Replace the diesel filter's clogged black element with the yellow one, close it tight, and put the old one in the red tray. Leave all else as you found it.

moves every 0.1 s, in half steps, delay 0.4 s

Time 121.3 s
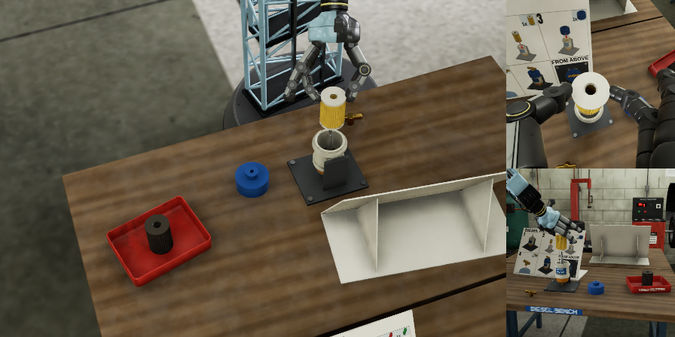C553 R531826544497566425400500504047t500464675i530599675m500534677r470594676e578702669

R500528500
R500532500
R498540501
R500550500
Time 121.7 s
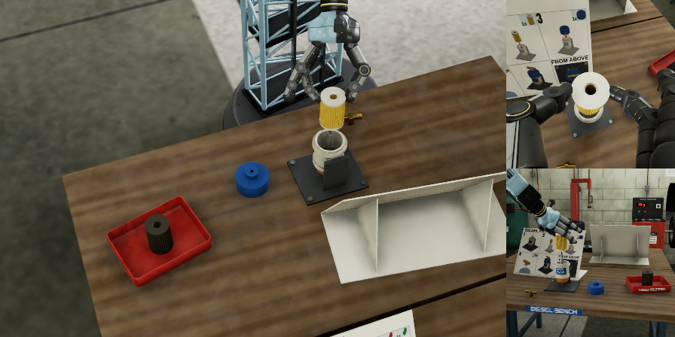C553 R531828545497566425400500504047t500464675i530599675m500534677r470594676e580703667

R502558499
R500558500
R498558501
R498560501
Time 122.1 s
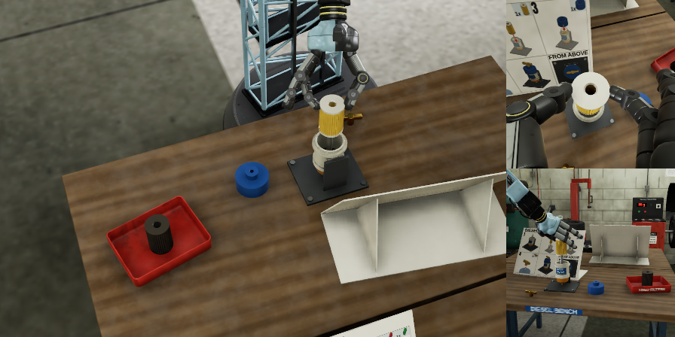C553 R531836545497566425400500504047t500464675i530599675m500534677r470594676e587710659

R500558500
R500552500
R499540503
R501526502
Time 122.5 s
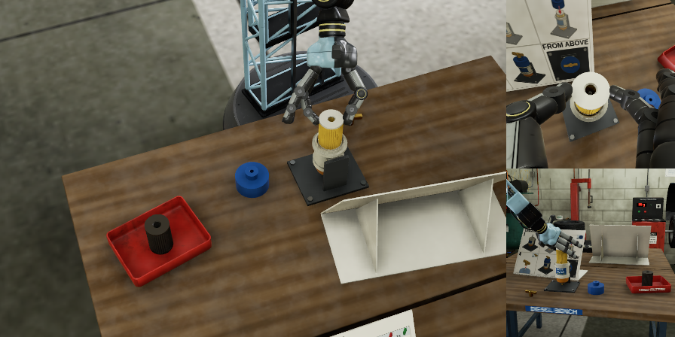C553 R531848544497566425400500504047t500464675i530599675m500534677r470594676e595721648

R500510500
hold
R500504500
hold
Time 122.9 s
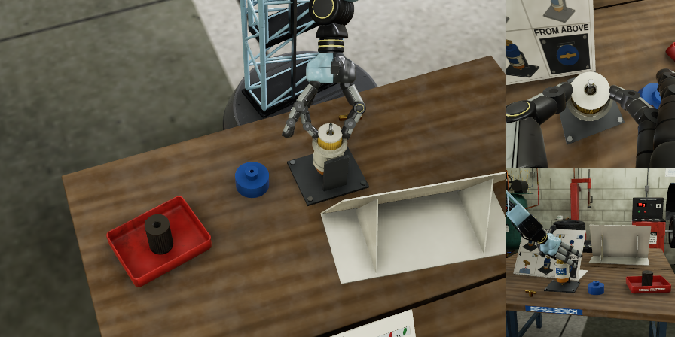C553 R531858544497566425400500504047t500464675i530599675m500534677r470594676e599730642

Rt500524492m500463486
R500502500t500508498m500487497
Rt500499500m500500501
hold
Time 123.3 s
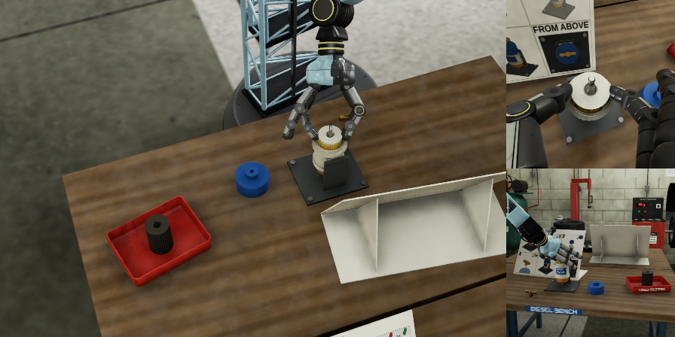C553 R531859544497566425400500504047t500464675i530599675m500534677r470594676e600730642

Rm500501500
R500502500t500501500m500501500
R500498500t500498500i500503498m500504500r500504498
R500486500t500493500i500511494m500509500r500512494
R499470503t500488500i500515491m500513500r500516491
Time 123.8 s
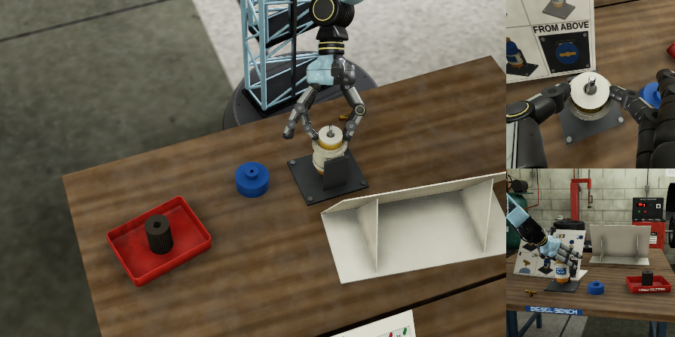C553 R531859544497566425400499504051t500461675i530599675m500535678r470594676e600730642

R497458517500502500500t500488500i500513491m500512500r500520488
R490454531500504500500t500488500m500511500r500513492
R464460538503506501500t500489500i500505496m500510500r500509494
R437474537503508501500t500488500i500507495m500510500r500508494
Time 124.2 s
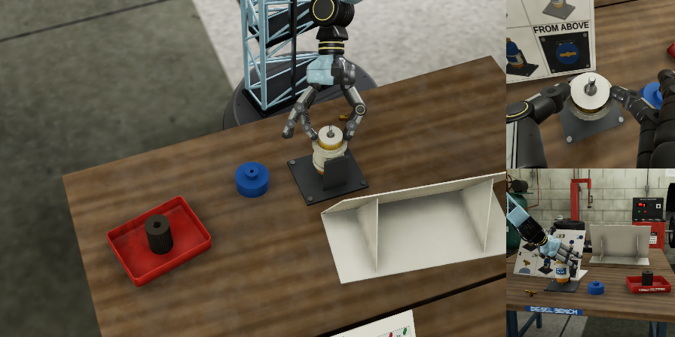C553 R531857544497566425400500504061t500457675i530607671m500541678r470601672e598727644

R415494525503510501500t500490500m500509500r500507494
R407514513503510501500i500505496r500505496
R406534500503510503500i500507494
R410546490503510503500
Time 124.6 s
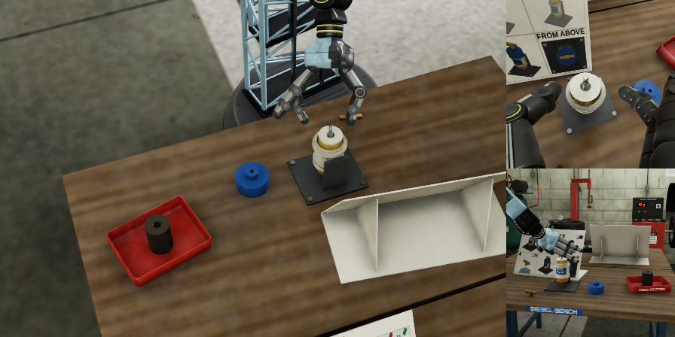C553 R526848551494567426400499507089t500443676i530613666m500555678r470618662e593718651

R420558483503510501500i500504496
R427564478501510502500
R438570473501510502500i500502498
R450572472503510503500i500503497
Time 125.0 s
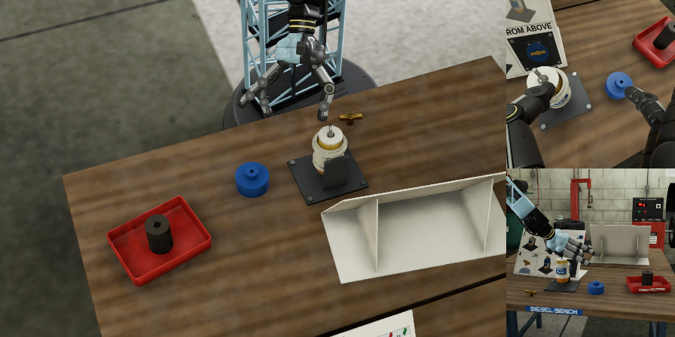C553 R506853553488568428401498515103t500436676i530622660m500562678r470625657e586725638

R467562475i500505496
R480544480501506502500
R493524490i500502498
hold
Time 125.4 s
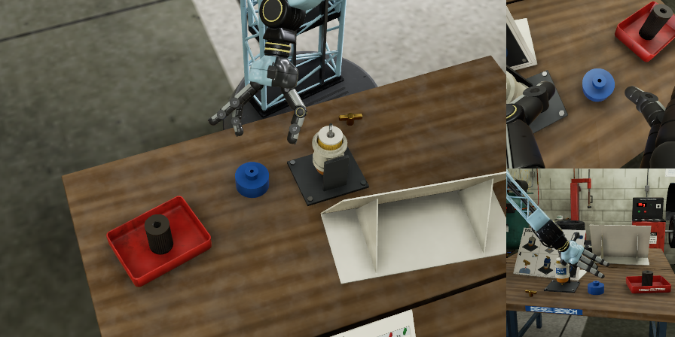C553 R491867548482569430402497522103t500435676i530622660m500562678r470625657e582741621

hold
hold
R499514492t500502500m500498500
R496532486t500506500m500494500
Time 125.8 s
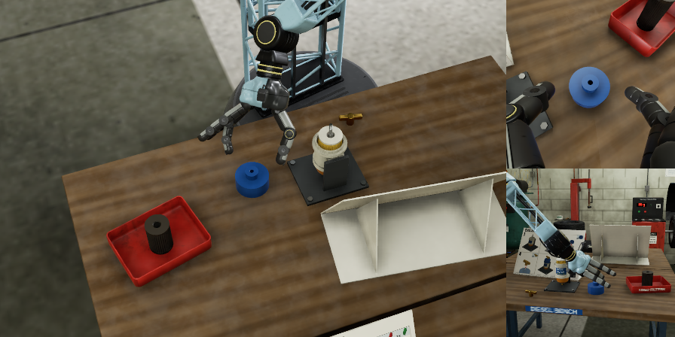C553 R487875544479570431403496525103t500435676i530625657m500562678r470625657e582747616

R494544481t500509500m500491500
R495546478t500511500m500489500
R496544482m500489500
R497536484t500506500m500489500
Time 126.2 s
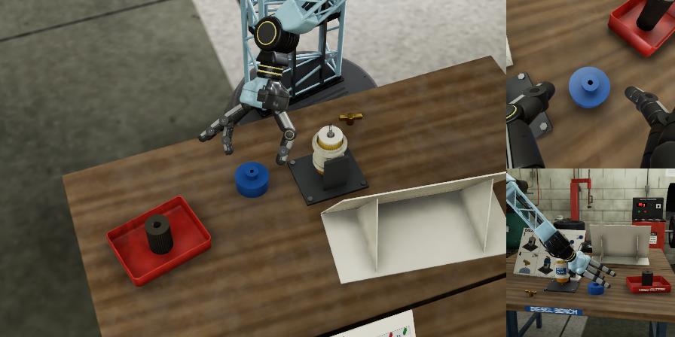C553 R487877543479570431403496525102t500436676i530624657m500561678r470625657e582751614

R499520492t500505500m500495500
R499506498t500499500m500499500
R500500500t500512499i500497503m500481497r500497503
Rt500525496i500493506m500462491r500493506
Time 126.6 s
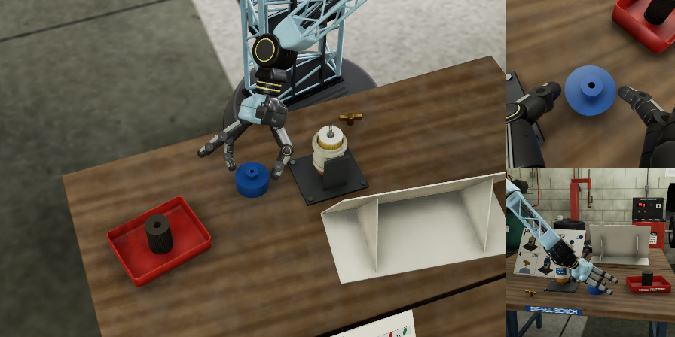C553 R486886539479570431403496525080t500446676i530624657m500549678r470625657e582760608

Rt500535492i500493506m500450483r500493506
Rt500534493i500492506r500492506
Rt500536492i500492506m500449482r500492506
Ri500492506r500492506
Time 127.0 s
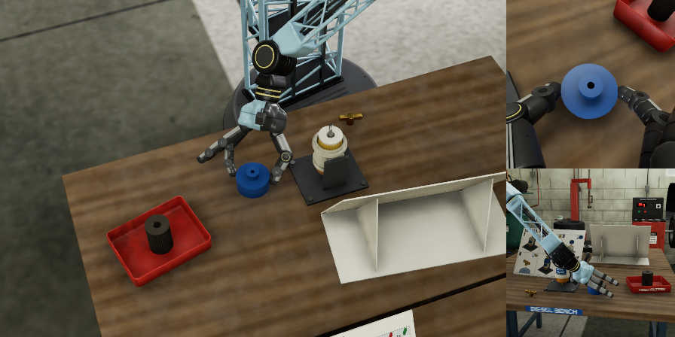C553 R486888539479570431403496525075t500448676i530623658m500546678r470623658e582761608

R500496500i500492505r500492505
R500480500500498500500i500492505r500492505
R503458501i500494504r500493504e488456518
R512432503500496500500i500493504r500493504
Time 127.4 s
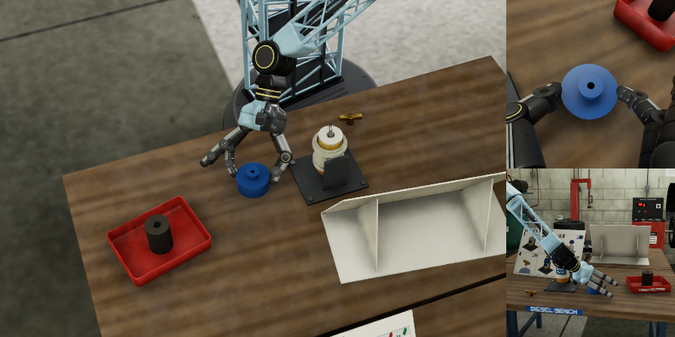C553 R486888538479570431403495525073t500449675i530613666m500546677r470613666e582761608

R526414504500492500500i500496502
R540408506500490500500r500495502
R547408507500490500500i500498501
R555412506500490500500i500497501r500497501
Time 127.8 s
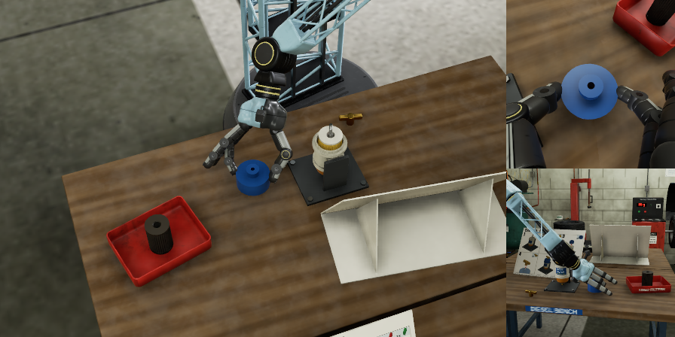C553 R486882539480570431403495524073t500449675i530605672m500546678r470604672e581752612

R560416506500490500500r500496501
R564420506500490500500
R567420507500490500500i500497501r500498501
R572424509499490498500
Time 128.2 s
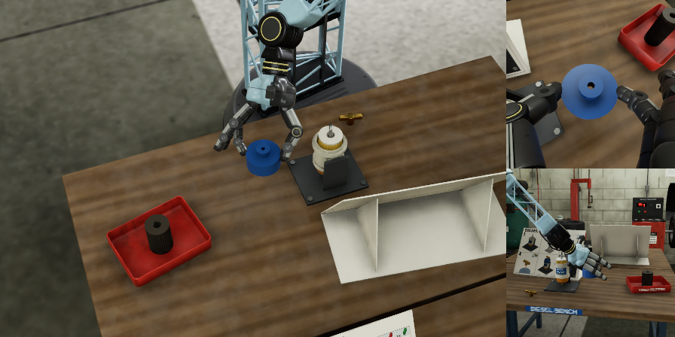C553 R495863540485569430402495517073t500449675i530600674m500546678r470598675e582733626

R575428510501490497500
R578438509502490499500
R578452509500490500500
R569480507500492500500
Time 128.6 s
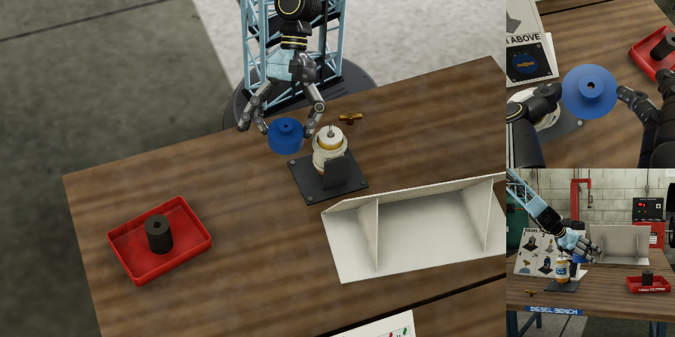C553 R509846541490569429401495510073t500449675i530596676m500546677r470594676e583717645

R553510505500494500500
R529540502500496500500
R513556501500496500500
R502552499
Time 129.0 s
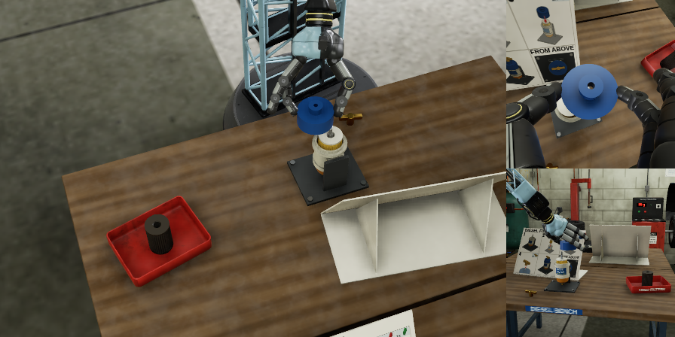C553 R526834544495569428400496503073t500449675i530595676m500546677r470594676e582707660

R498538501
R499518503
hold
hold
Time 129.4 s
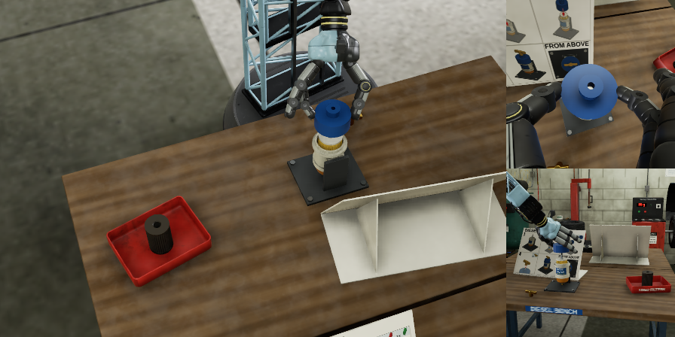C553 R531843544497570428400495500073t500449676i530595676m500546677r470594676e590715654

hold
R498502501
R496504502
R496508502
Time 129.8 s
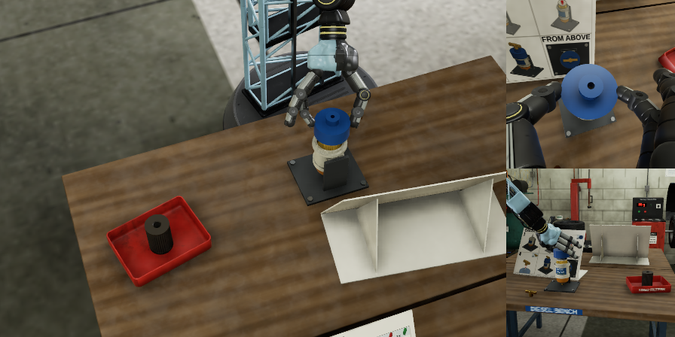C553 R531847544497570428400495500073t500449676i530595676m500546677r470594676e592717652

R498510501
R501510502
R500510500
R498510501
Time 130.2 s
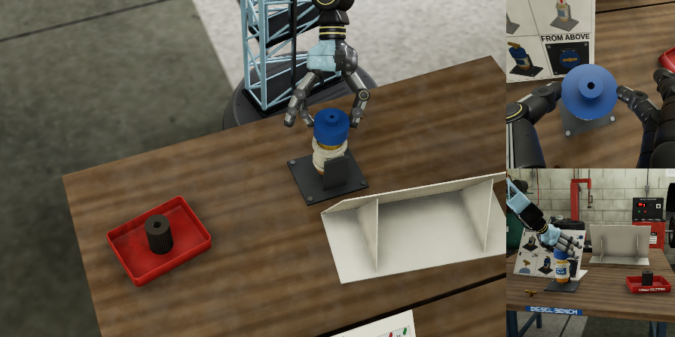C553 R531847544497570428400495500073t500449676i530595676m500546677r470594676e592718651

R498510501
R500510500
R500510500
R500510500
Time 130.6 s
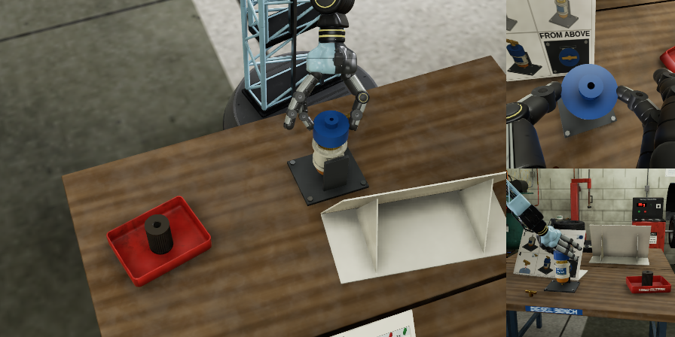C553 R531850544497570428400495500073t500449676i530595676m500546677r470594676e594720649

R501510502
R501510502
R500510500
R500510500
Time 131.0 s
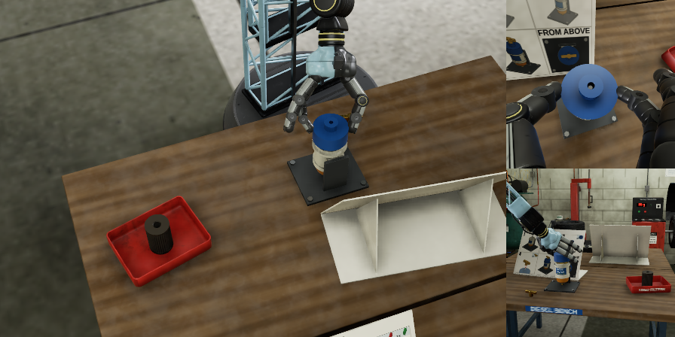C553 R531852544497570428400495500073t500449676i530595676m500546677r470594676e595722647

R500510500
R501510502
R500508500
R500504500
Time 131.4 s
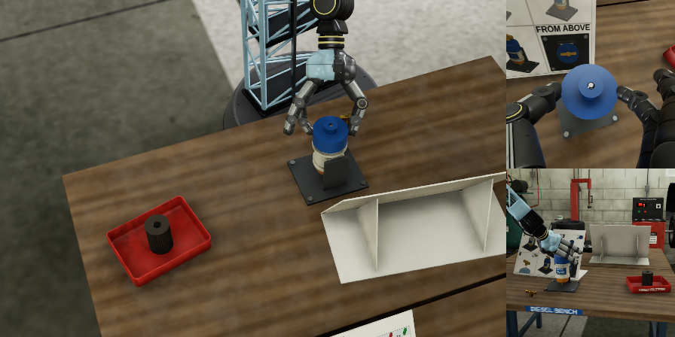C553 R530855544497570428400495500073t500449676i530595676m500546677r470594676e596725645

R500504500
hold
hold
Rt500518498m500472495
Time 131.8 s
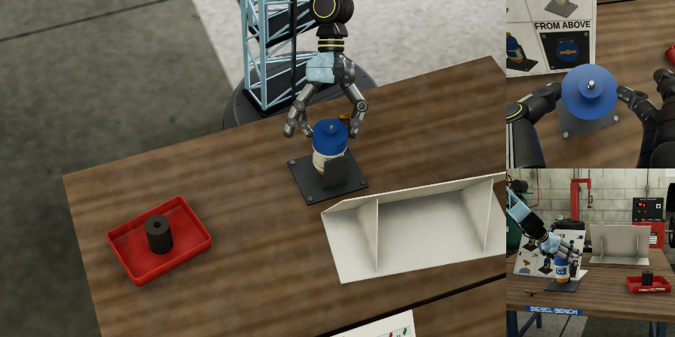C553 R531856544497569428400495500073t500449676i530595676m500546677r470594676e597726644

R500502500t500499500m500499500
Rm500501500
hold
Rt500500501
R500498500t500499500m500500501
R500484500t500495501i500502499m500504500r500502499
R501470502t500486500i500515492m500511500r500515492
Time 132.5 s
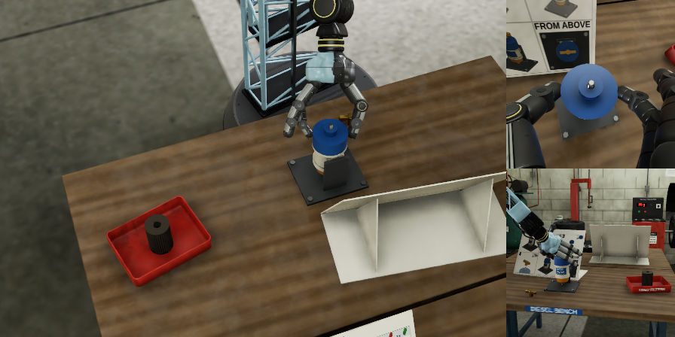C553 R531857544497569428400495500078t500447676i530595676m500548678r470594676e597726644

R506464513508500499500t500485500i500517491m500513500r500517491
R511468526514500498500i500516490m500509500r500516490
R516484541523502498500t500495500i500515489r500515489
R525504557528502499500i500512491r500513491
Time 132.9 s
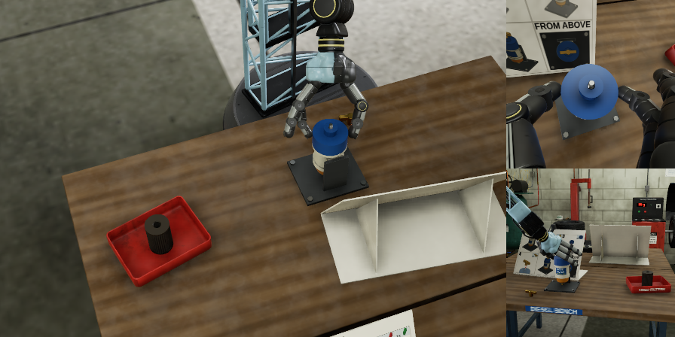C553 R531855544497570428400495500083t500444676i530597675m500551678r470596676e596723646

R524512555528502499500t500502499i500509493
R520516546524500500500r500505496
R517518538522500501500t500502500e462480513
R519522538522500499500t500502500e502498505
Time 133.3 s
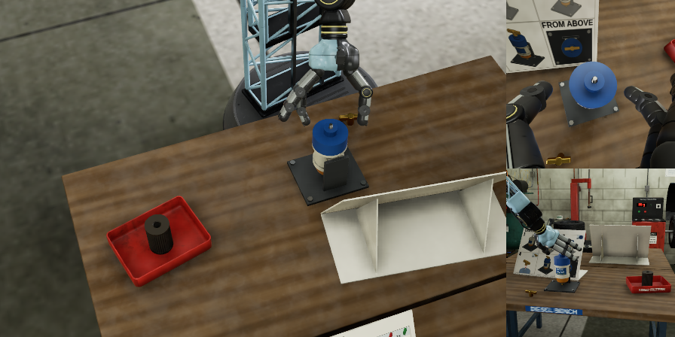C553 R534850551497578437400496500107t500431676i530618662m500561678r470617663e583710657

R521528543523502498500t500503500e548518499
R522534549528502499500e572532494
R524540553532502499500
R525548557535502500500
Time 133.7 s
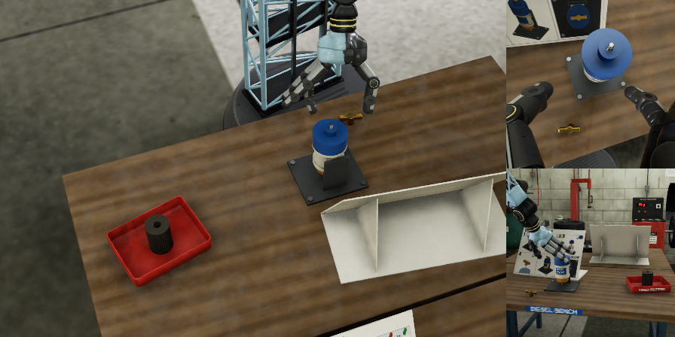C553 R538854561497587451400496500105t500433676i530624658m500561678r470624657e576705661

R525558557537502499500
R524564553539502498500
R520564544537502499500
R516556530529502500500
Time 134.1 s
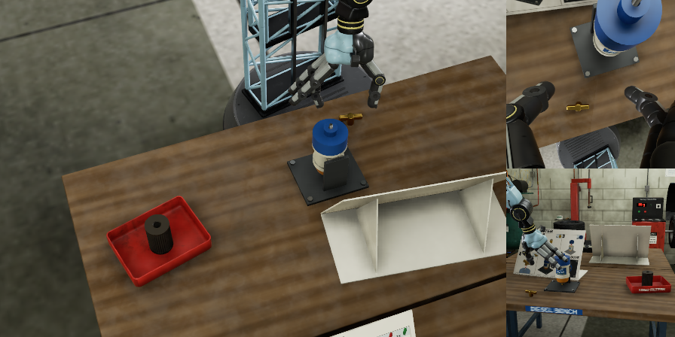C553 R543861572497595469400497501103t500435676i530624658m500561678r470624657e591712659

R511540519519500498500e529546467
R502518510510500498500e513524481
R499504503e503508492
Re499500498
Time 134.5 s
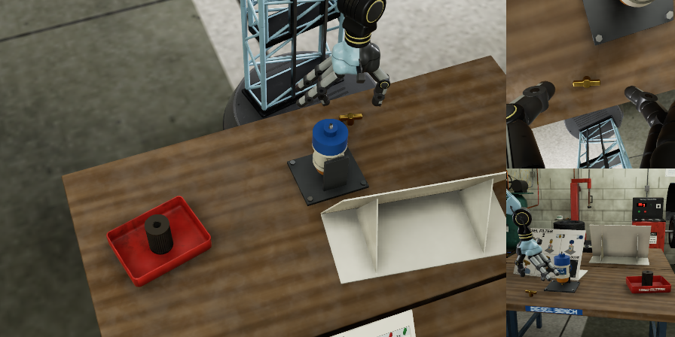C553 R548874583497600494400497502103t500436676i530624658m500561678r470624657e602725650

hold
R499510498500498500500t500502500m500497500
R499532498500494500500t500506500m500493500
R498550496500492500500t500509500m500490500
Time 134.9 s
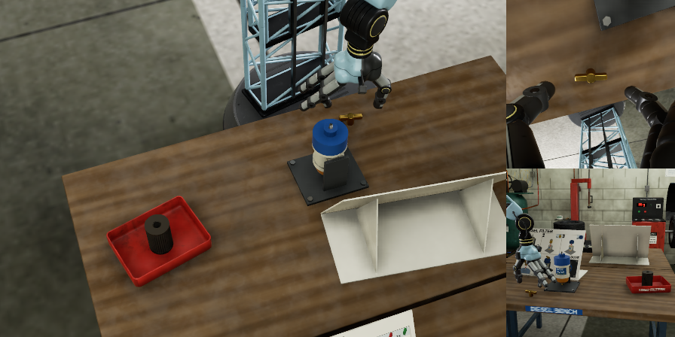C553 R549878585498600500400498502103t500436676i530624658m500561678r470624657e604728648

R499556498500490500500t500511500m500489500
R497544499500492500500m500489500
R500524500t500506500m500489500
R500506500t500506500m500489500
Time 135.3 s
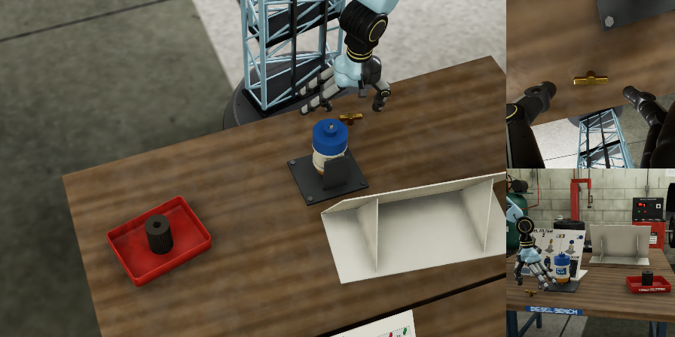C553 R548884585497600500400497499092t500440676i530624658m500555678r470624657e604731644

Rt500508500m500489500
Rt500510500m500495500
Rt500511500m500501500
Rt500512500
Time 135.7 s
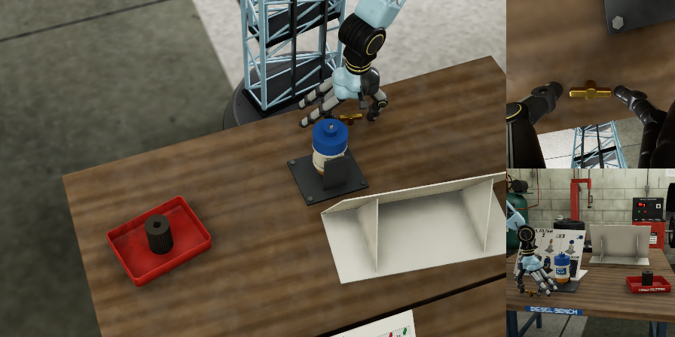C553 R548890584497600500400497495070t500449676i530624658m500542678r470624657e603734640

Rt500507499i500499500m500484497r500498502
Rt500516495i500496503m500462488r500493506
Rt500527491i500493506m500447477
Rt500530490i500493505m500452478r500492506
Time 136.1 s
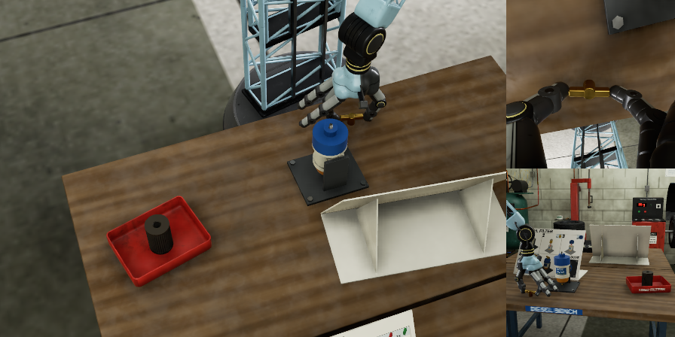C553 R548890584497600500400497495058t500459676i530624658m500540678r470624657e603734640

Rt500534489i500494504m500452478r500492506
Ri500495504m500452479r500492506
Ri500492505r500492505
Rr500492505
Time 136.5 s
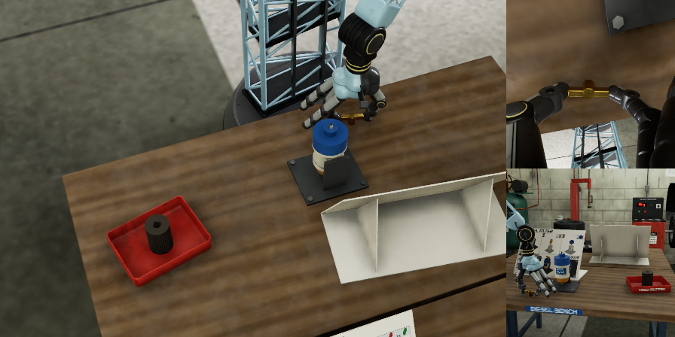C553 R548890584497600500400497495053t500458676i530615666m500534677r470617663e603734640

Rr500492505
Ri500495503m500451478r500492505
R500492500
R499472498
